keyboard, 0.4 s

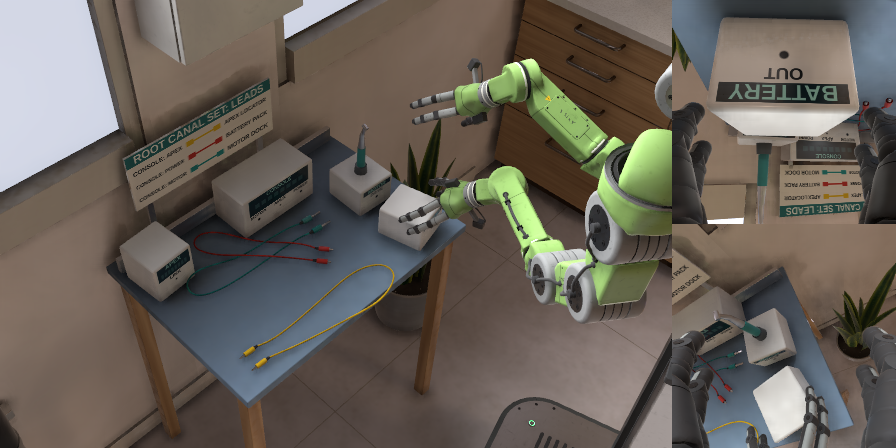R 248 1156 1444, -55 70 45, 83 38 41, 126, tips 18 -74 147, 18 74 147, -18 74 147, -18 -74 147. L 212 1347 1333, -65 64 41, -53 0 -85, 126, tips 18 74 147, 18 -74 147, -18 -74 147, -18 74 147. Base. Camera 1445, 0 73 69, 100 0 0

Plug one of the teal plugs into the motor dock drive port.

L> f29 s1
